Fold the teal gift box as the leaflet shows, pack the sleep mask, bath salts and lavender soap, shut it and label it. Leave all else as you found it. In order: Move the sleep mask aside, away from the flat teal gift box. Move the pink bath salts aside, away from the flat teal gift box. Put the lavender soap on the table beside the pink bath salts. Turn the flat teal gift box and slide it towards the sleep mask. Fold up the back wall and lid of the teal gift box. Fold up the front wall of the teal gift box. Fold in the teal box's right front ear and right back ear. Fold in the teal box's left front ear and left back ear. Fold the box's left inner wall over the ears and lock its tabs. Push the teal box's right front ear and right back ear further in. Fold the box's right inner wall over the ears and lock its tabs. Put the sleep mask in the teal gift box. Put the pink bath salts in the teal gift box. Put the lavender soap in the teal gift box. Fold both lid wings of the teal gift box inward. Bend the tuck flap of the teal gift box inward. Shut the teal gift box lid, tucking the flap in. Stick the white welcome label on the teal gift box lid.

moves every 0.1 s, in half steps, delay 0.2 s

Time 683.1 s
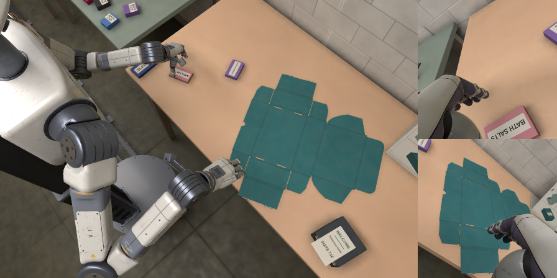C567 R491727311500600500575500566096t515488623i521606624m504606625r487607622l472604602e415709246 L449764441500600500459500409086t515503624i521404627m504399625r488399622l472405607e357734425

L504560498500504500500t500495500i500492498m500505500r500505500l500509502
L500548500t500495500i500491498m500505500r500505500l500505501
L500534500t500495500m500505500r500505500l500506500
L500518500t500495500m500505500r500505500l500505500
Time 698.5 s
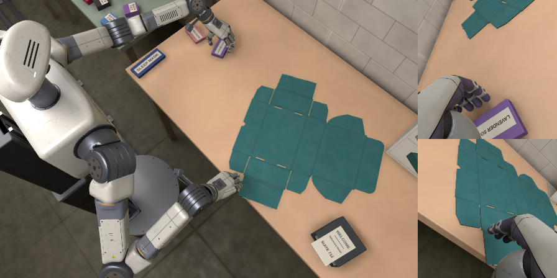C567 R491761311500600500575500566096t515488623i521606624m504606625r487607622l472604602e415743246 L492772472500600500409500542074t515498624i521409625m504409625r487408622l473408608e395726456

L493460422
L492470402
L492476398
L495480412
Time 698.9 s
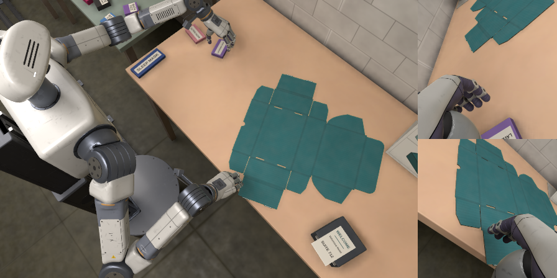C567 R491761311500600500575500566096t515488623i521606624m504606625r487607622l472604602e415743246 L491763463500600500409500542074t515498624i521409625m504409625r487408622l473408608e393728457

L496486434
L498490462
L499498482
L500500496
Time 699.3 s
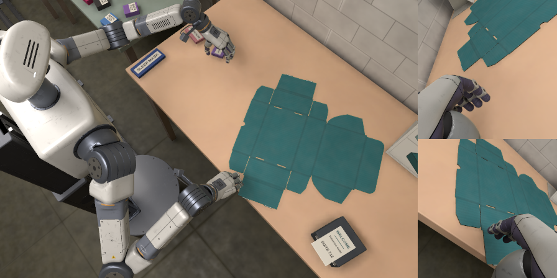C567 R491761311500600500575500566096t515488623i521606624m504606625r487607622l472604602e415743246 L490759446500600500409500542074t515498624i521409625m504409625r487408622l473408608e391732455

hold
hold
Lt505497501i500497500m500499500
Lt530481500i501485497m500489501r500496500l499498499
Lt552455488i503470489m500469497r499481497l497496498
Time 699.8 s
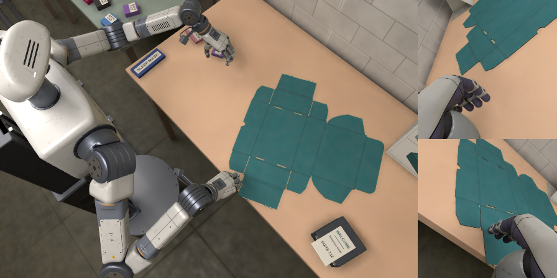C567 R491761311500600500575500566096t515488623i521606624m504606625r487607622l472604602e415743246 L490758444500600500409500542074t515498624i521409625m504409625r487408622l473408608e391732455

Lt549433469i504460479m501456489r497470492l492482491
Lt518424455i504469480m501454479r496457479l489470480
Lt490441461m501474485r496468480l490473478
Lt480467478i501491491m500489491r498482486l495487488
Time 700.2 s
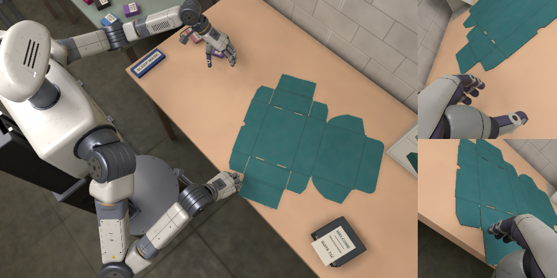C567 R491761311500600500575500566096t515488623i521606624m504606625r487607622l472604602e415743246 L490758444500600500409500542058t574443605i525371610m504369619r485382617l468398604e391732455

Lt487489494i501494494m500494494r499494493l498497496
Lt493496499l499499498
Rt505503501i500503499
Rt534524502i501513494m500508499r500503499 Lm500498498r500499500
